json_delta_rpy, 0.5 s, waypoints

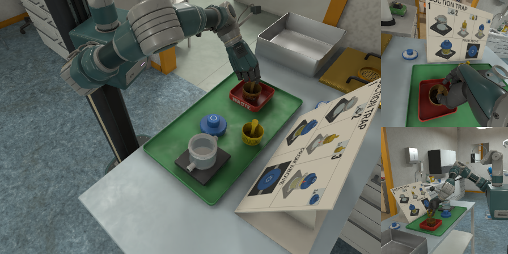R 509 138 102, 27 25 -93, 68 -73 0, 17, tips 14 24 124, 15 69 125, 7 44 74, -10 40 66, -21 39 60. Camera 630 -552 662, -30 56 -77, 90 44 -4

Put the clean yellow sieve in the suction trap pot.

{"arm": {"position": {"x": 8.0, "y": -78.2, "z": 36.4}, "rotation": {"roll": 0.7, "pitch": 0.0, "yaw": -9.8}, "grip": 0.21, "thumb": {"thumb_x": 0.1, "thumb_y": -1.9, "thumb_z": 0.0}, "index": {"index_x": -0.1, "index_y": 2.7, "index_z": -0.2}, "middle": {"middle_x": -0.1, "middle_y": 0.0, "middle_z": 0.4}, "ring": {"ring_x": -0.1, "ring_y": -0.2, "ring_z": 0.3}, "little": {"little_x": 0.7, "little_y": -0.4, "little_z": -0.3}}}
